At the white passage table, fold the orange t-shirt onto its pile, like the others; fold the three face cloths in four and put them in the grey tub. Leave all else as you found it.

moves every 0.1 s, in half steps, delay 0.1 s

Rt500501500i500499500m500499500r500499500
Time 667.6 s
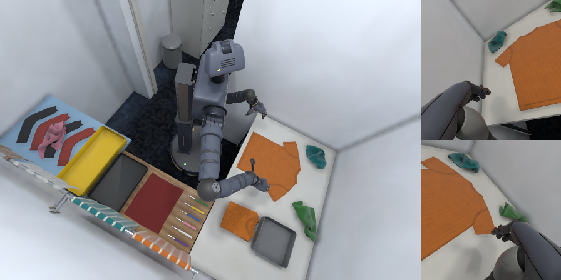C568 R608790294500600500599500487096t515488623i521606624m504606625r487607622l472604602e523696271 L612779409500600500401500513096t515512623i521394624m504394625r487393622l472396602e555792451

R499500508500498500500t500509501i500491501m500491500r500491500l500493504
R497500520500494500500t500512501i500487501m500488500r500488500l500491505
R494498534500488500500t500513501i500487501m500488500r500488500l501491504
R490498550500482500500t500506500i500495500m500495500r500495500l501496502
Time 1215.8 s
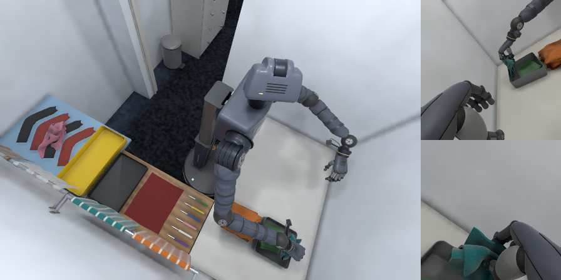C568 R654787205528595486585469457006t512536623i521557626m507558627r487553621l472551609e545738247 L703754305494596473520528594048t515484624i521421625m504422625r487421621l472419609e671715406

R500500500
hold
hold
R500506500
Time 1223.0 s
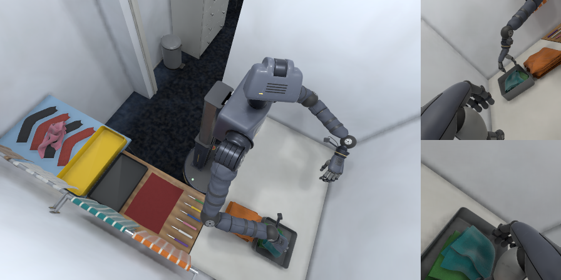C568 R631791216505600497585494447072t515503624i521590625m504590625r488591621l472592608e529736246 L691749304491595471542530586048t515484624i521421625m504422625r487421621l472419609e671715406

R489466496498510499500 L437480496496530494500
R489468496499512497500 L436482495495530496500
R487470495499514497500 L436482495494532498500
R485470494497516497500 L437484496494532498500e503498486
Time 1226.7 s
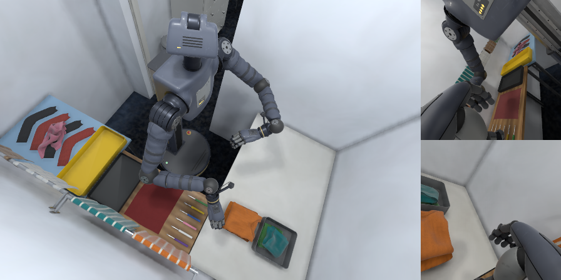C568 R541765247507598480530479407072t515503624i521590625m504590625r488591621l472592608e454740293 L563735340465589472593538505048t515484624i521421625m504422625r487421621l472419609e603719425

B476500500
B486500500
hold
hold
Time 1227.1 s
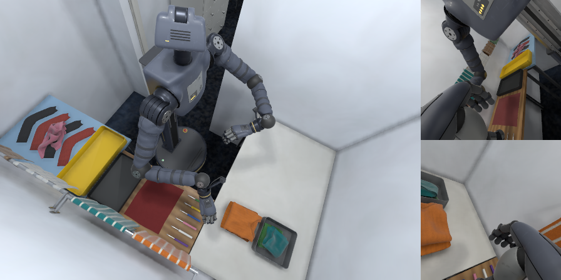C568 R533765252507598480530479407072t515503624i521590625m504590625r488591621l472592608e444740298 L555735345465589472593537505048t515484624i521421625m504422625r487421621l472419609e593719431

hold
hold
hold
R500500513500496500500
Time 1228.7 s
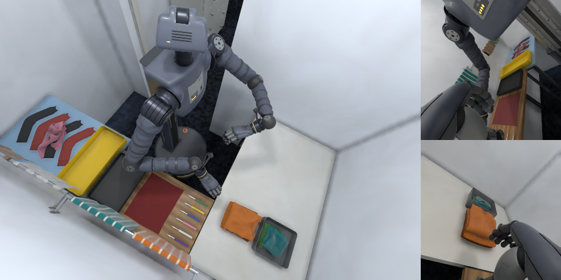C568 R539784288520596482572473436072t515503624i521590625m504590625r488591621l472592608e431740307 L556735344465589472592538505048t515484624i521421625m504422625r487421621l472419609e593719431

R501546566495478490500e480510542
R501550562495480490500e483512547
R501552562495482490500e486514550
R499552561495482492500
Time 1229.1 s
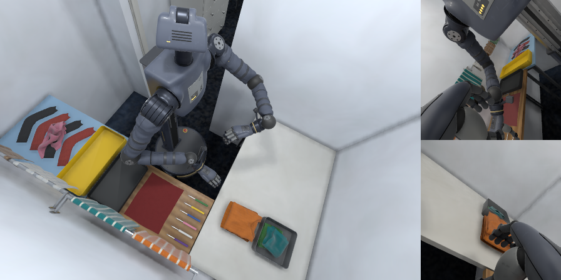C568 R540794303530594482579465449072t515503624i521590625m504590625r488591621l472592608e427743317 L556735344465589472592538505048t515484624i521421625m504422625r487421621l472419609e593719431

R499552561495482492500
R497554561495482492500
R497554559495484492500
R498550552496486492500
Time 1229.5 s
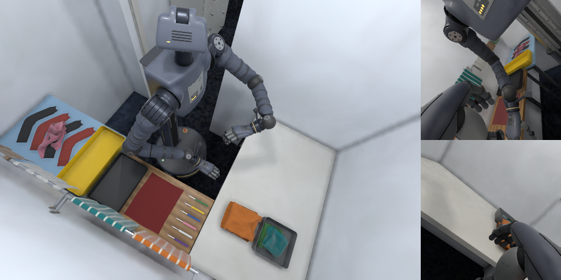C568 R540806316538591483582458462072t515503624i521590625m504590625r488591621l472592608e425746330 L556735344465589472592538505048t515484624i521421625m504422625r487421621l472419609e593719431

R497542544496488492500
R496532533498490495500
R498524523499492497500
R498512510
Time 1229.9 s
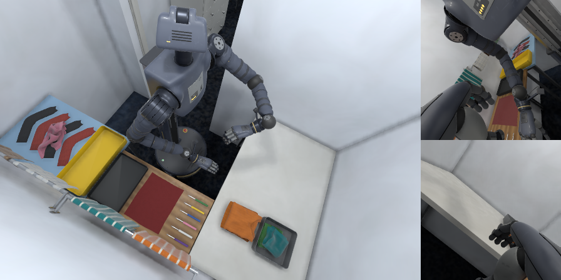C568 R539814325544588484583453470072t515503624i521590625m504590625r488591621l472592608e427749349 L556735344465589472592538505048t515484624i521421625m504422625r487421621l472419609e593719431

hold
hold
hold
hold
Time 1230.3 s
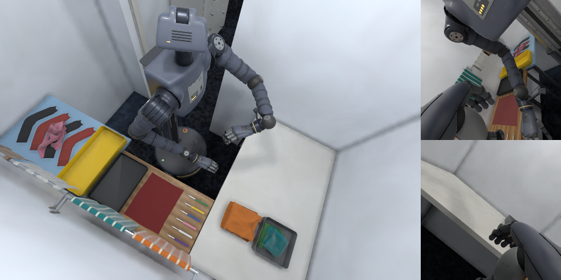C568 R539815326545588485583453471072t515503624i521590625m504590625r488591621l472592608e428749355 L556735344465589472592538505048t515484624i521421625m504422625r487421621l472419609e593719431

hold
R502498501
hold
hold
hold
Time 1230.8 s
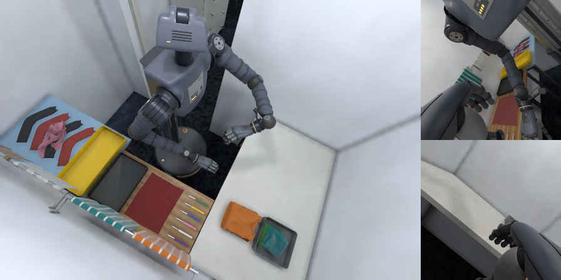C568 R540815326545588485583453471072t515503624i521590625m504590625r488591621l472592608e428749354 L556735344465589472592538505048t515484624i521421625m504422625r487421621l472419609e593719431

R501492498500504500500e496498488
R501482496503510499500e492496480
R503468491505516498500e489496479
R504456484506520496500e489496483
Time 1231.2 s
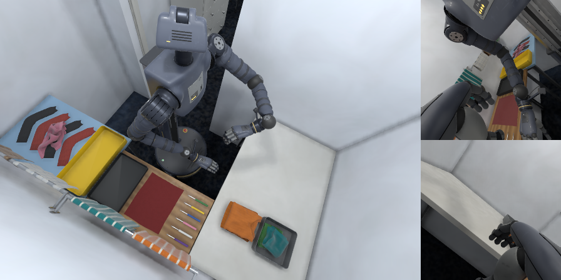C568 R540813326544588484582453468072t515503624i521590625m504590625r488591621l472592608e427748352 L556735344465589472592538505048t515484624i521421625m504422625r487421621l472419609e593719431

R502444477506524496500
R504438472508528496500
R504446472507530492500
R503456475504528489500e504502529
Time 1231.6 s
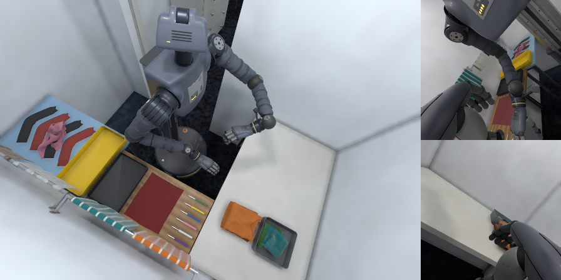C568 R540802320544588480573453451072t515503624i521590625m504590625r488591621l472592608e425748349 L556735344465589472592538505048t515484624i521421625m504422625r487421621l472419609e593719431

R501458475504528489500e504502512
R500458470505528487500e506502502
R500458466503528486500e505504491
R501456464502528488500e508506479
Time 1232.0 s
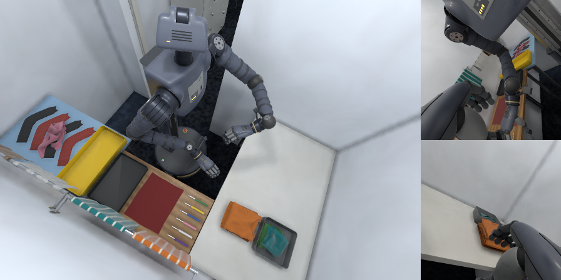C568 R541792314546585474556449435072t515503624i521590625m504590625r488591621l472592608e426748353 L556735344465589472592538505048t515484624i521421625m504422625r487421621l472419609e593719431

R500460466504524489500e511506487
R500466472503520491500e511506493
R499472478503516492500e510506489
R501480485502512494500e507504488
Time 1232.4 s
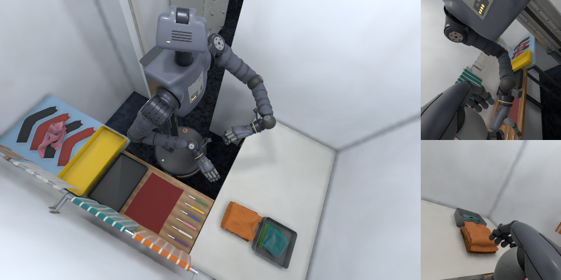C568 R541783307548581468538447424072t515503624i521590625m504590625r488591621l472592608e428749350 L556735344465589472592538505048t515484624i521421625m504422625r487421621l472419609e593719431

R501490492e505502491
hold
hold
R500500500
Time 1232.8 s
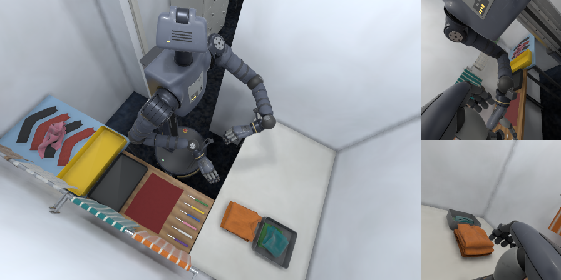C568 R541780304548581466533447422072t515503624i521590625m504590625r488591621l472592608e429750348 L556735344465589472592538505048t515484624i521421625m504422625r487421621l472419609e593719431

hold
B500500497
B500500493
B500500487
B500500482
B500500477
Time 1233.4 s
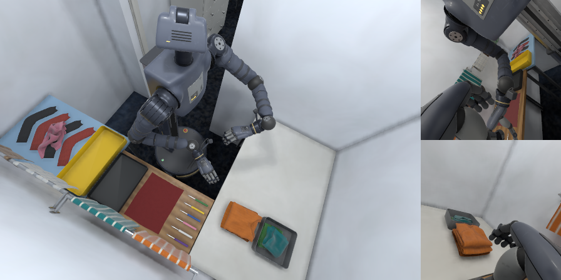C568 R539780303548581465532447421072t515503624i521590625m504590625r488591621l472592608e428750349 L555735343464589473593538503048t515484624i521421625m504422625r487421621l472419609e593719429

R498500499 B500500472
B500500468
B500500463
B500500459
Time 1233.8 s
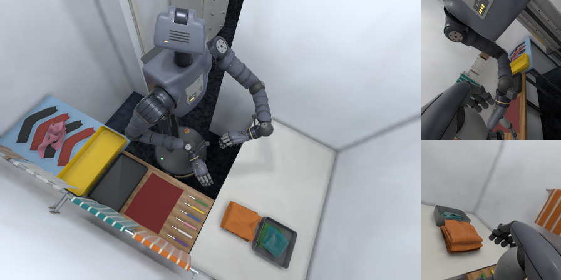C568 R530780299545581461525447419072t515503624i521590625m504590625r488591621l472592608e423750353 L549735337462589476592538496048t515484624i521421625m504422625r487421621l472419609e595719419

R498500499 L498500499 B500500454
R498500499500502500500 B500500450
B500500446
B500500442
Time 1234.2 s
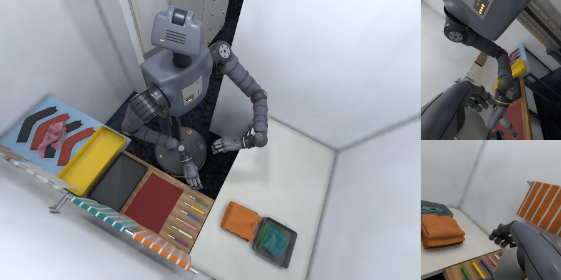C568 R515780292538581455513447416072t515503624i521590625m504590625r488591621l472592608e417750362 L539735328459589481591538483048t515484624i521421625m504422625r487421621l472419609e596719403

B500500439
B500500435
L498500499 B500500432
B500500429
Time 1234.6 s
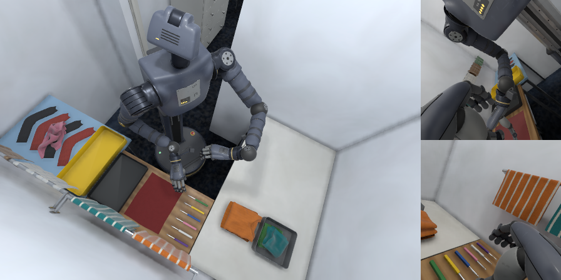C568 R494780288529581449497447415072t515503624i521590625m504590625r488591621l472592608e410750374 L524735318457589489586538466048t515484624i521421625m504422625r487421621l472419609e594719381

B500500427
B500500424
B500500422
B500500420
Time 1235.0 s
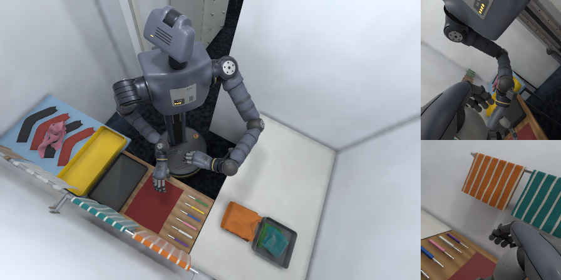C568 R467780288517581443478447418072t515503624i521590625m504590625r488591621l472592608e406750391 L503735310455589499576538447048t515484624i521421625m504422625r487421621l472419609e586719356

R497500501 B500500418
B500500417
B500500416
R500498500 B500500415
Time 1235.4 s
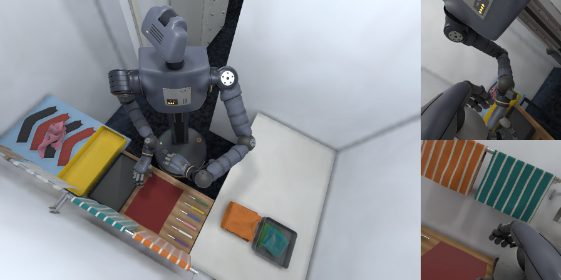C568 R438780294502581441458447426072t515503624i521590625m504590625r488591621l472592608e405750410 L479735307457589511561538430048t515484624i521421625m504422625r487421621l472419609e571719331

B500500415
B500500415
B500500415
B500500415
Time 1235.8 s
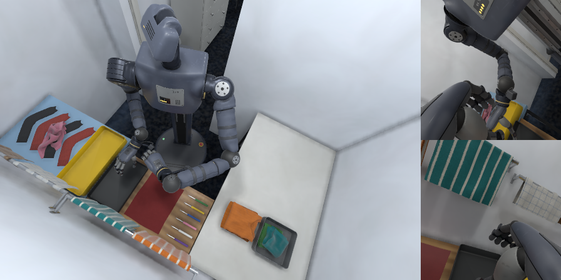C568 R412780309487581442440447440072t515503624i521590625m504590625r488591621l472592608e409750429 L454735310461589522540538417048t515484624i521421625m504422625r487421621l472419609e549719310

B500500417
B500500418
B500500419
B500500421
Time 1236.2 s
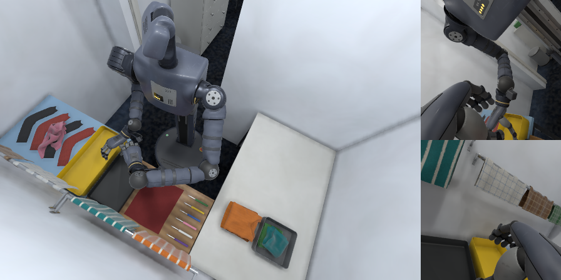C568 R390780329472581448427447457072t515503624i521590625m504590625r488591621l472592608e418750446 L431735320468589531518538409048t515484624i521421625m504422625r487421621l472419609e522719295

B500500423
B500500426
B500500428
B500500431
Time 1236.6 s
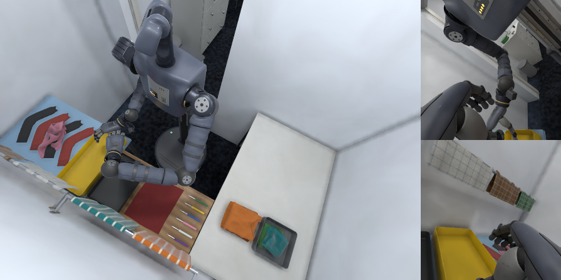C568 R375780353461581456419447476072t515503624i521590625m504590625r488591621l472592608e430750460 L413735334476589538496538408048t515484624i521421625m504422625r487421621l472419609e495719288

B500500434
B500500438
R501500498 B500500442
B500500445
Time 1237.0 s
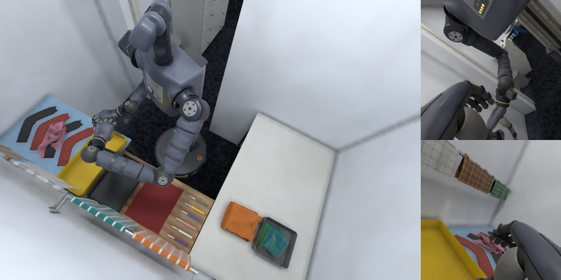C568 R366780375453581465415447493072t515503624i521590625m504590625r488591621l472592608e442750469 L400735349484589542477538410048t515484624i521421625m504422625r487421621l472419609e471719287

B500500449
L501500498 B500500453
B500500458
B500500462
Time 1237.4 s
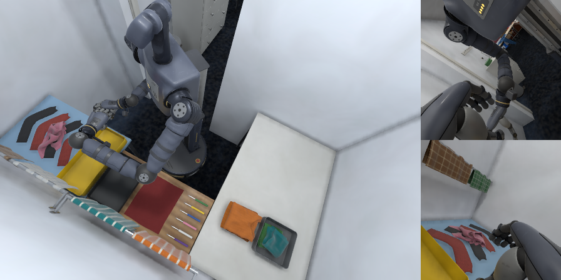C568 R363780394448581473415447506072t515503624i521590625m504590625r488591621l472592608e453750474 L392735362491589544463538415048t515484624i521421625m504422625r487421621l472419609e453719290

B500500467
B500500472
R501500498 B500500477
B500500481
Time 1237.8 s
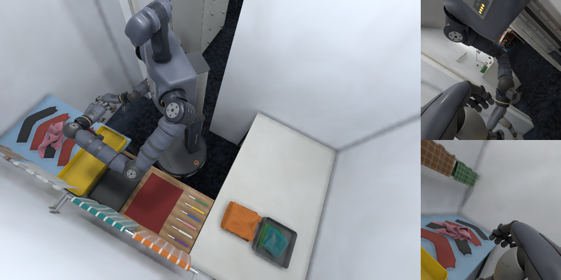C568 R363780406445581478417447515072t515503624i521590625m504590625r488591621l472592608e461750476 L389735372496589544454538420048t515484624i521421625m504422625r487421621l472419609e441719293

B500500486
L501500498 B500500492
B500500497
hold
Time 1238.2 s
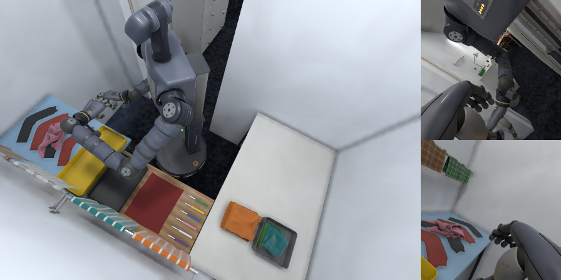C568 R363780411444581481417447519072t515503624i521590625m504590625r488591621l472592608e464750477 L387736376498589545451538422048t515484624i521421625m504422625r487421621l472419609e436719295

hold
B500500498
B500500492
B500500482
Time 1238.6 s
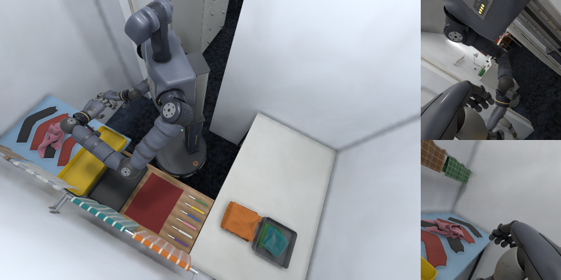C568 R363780411444581481417447519072t515503624i521590625m504590625r488591621l472592608e464750477 L387736376498589545450538422048t515484624i521421625m504422625r487421621l472419609e436719295

B500500472
B500500462
R501500503 L499500504 B500500454
R501500503 B500500446
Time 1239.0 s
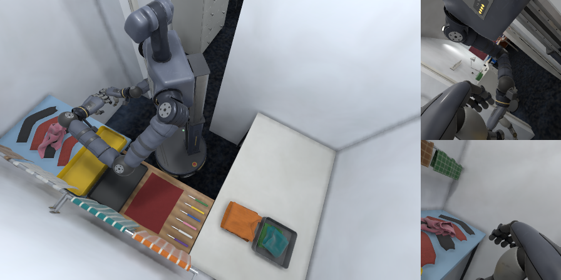C568 R364780420443581486419447526072t515503624i521590625m504590625r488591621l472592608e470750478 L385736383501589545444538426048t515484624i521421625m504422625r487421621l472419609e428719299

B500500439
R499500502 B500500433
B500500429
B500500425
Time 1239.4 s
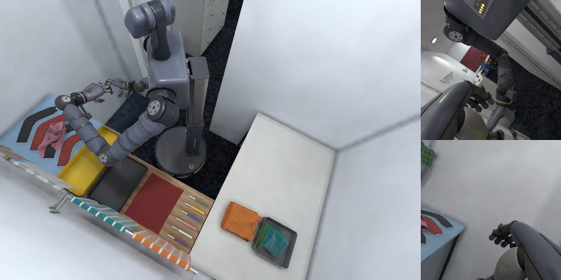C568 R370780442441581496425447540072t515503624i521590625m504590625r488591621l472592608e484750478 L383736401510589544432538438048t515484624i521421625m504422625r487421621l472419609e409719311

B500500423
R502500501 B500500421
L502500501 B500500421
B500500422
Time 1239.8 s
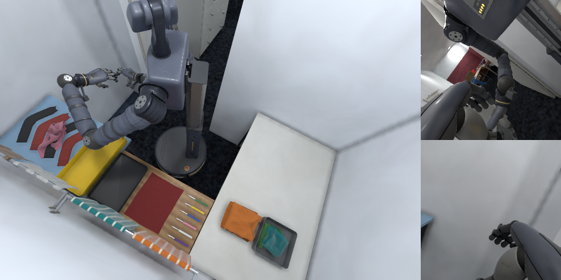C568 R382780466442581510437447557072t515503624i521590625m504590625r488591621l472592608e502750475 L385736424520589540419538455048t515484624i521421625m504422625r487421621l472419609e389719330

B500500425
B500500429
B500500434
B500500440
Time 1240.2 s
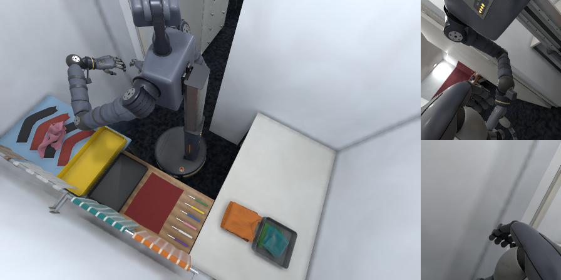C568 R399780488446581523452447570072t515503624i521590625m504590625r488591621l472592608e518750468 L393736445528589535411538475048t515484624i521421625m504422625r487421621l472419609e375719353

B500500447
B500500455
B500500463
R498498499 L499498497 B500500473
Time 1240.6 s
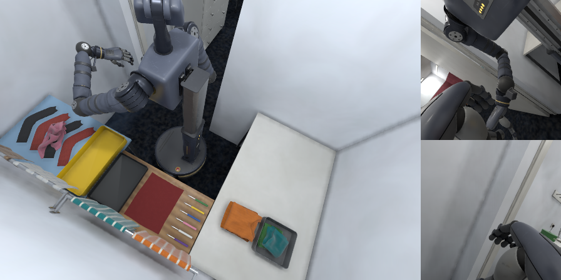C568 R414780500450581532464447577072t515503624i521590625m504590625r488591621l472592608e528750461 L401736459534589529408538491048t515484624i521421625m504422625r487421621l472419609e368719371

B500500483
R497500497 L497500497 B500500492
B507500498
B522500501
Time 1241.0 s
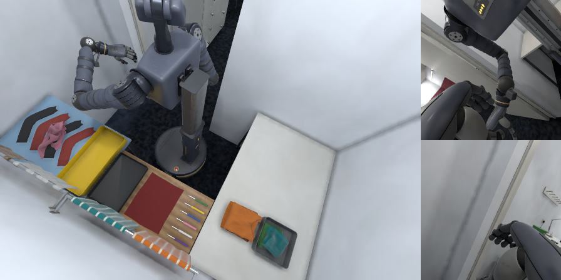C568 R420780503452581535469447579072t515503624i521590625m504590625r488591621l472592608e531750458 L404735464535589527407538496048t515484624i521421625m504422625r487421621l472419609e366719377

B535500501
B540500500
B535500500
B522500500
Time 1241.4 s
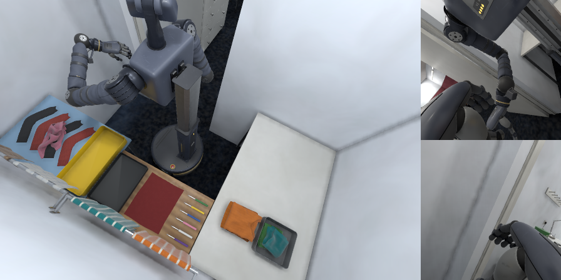C568 R409780510452581535469447579072t515503624i521590625m504590625r488591621l472592608e520750465 L393735470535589527407538496048t515484624i521421625m504422625r487421621l472419609e355719384

hold
hold
B499500500
B502500500
